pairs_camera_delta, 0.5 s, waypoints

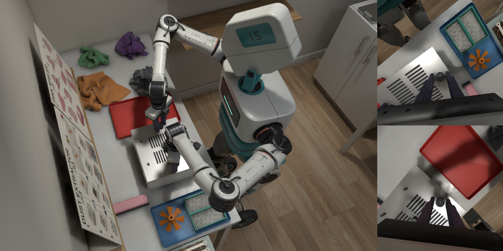R -131 2 1488, -3 55 83, 57 -67 47, 37. L -57 166 1383, -3 55 84, -10 83 -55, 37. Base. Camera 1386, 3 -55 -84

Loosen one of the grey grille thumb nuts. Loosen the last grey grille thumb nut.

R: position x=+0 y=+0 z=+1 rotation rx=-0.4 ry=+9.5 rz=+13.5 grip=-37 | L: position x=-1 y=+0 z=-1 rotation rx=-0.5 ry=+9.2 rz=+14.2 grip=-37 | base forward=+0 left=+0 turn_left=+0.0
